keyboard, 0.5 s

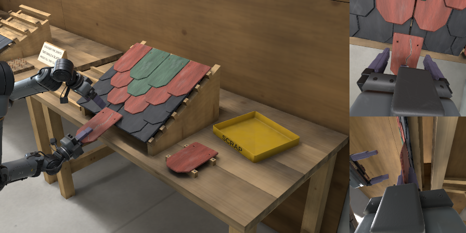R -379 841 1394, 67 -32 66, 23 95 23, 9. L -347 711 1427, 40 83 39, 70 0 -71, 94. Base. Camera 902, -1 49 87, 100 2 0

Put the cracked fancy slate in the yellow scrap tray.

R> d8 r16 s13 k2 j2 x9
